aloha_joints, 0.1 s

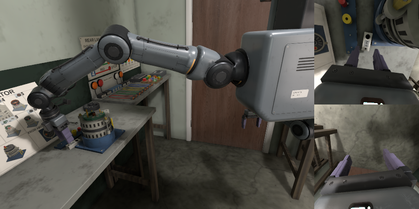R joints 8 -1 -6 91 2 -99 4, 480 -203 645, 0 0 -100, 0 100 0, 94. L joints 12 114 -80 58 -22 61 -138, 113 857 896, 17 -11 -98, -56 -83 0, 42. Torso joints 315. Base. Camera -547 474 1288, 92 -3 -38, -6 -100 -7
[0.208, 1.988, -1.398, 1.011, -0.391, 1.067, -2.404, 0.44, 0.146, -0.010, -0.108, 1.583, 0.035, -1.730, 0.073, 1.00, 0.315, 0.000, 0.000, 0.000]

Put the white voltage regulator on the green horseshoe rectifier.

[0.205, 1.968, -1.399, 0.988, -0.386, 1.074, -2.403, 0.44, 0.146, -0.010, -0.107, 1.584, 0.035, -1.730, 0.073, 1.00, 0.315, 0.000, 0.000, 0.000]
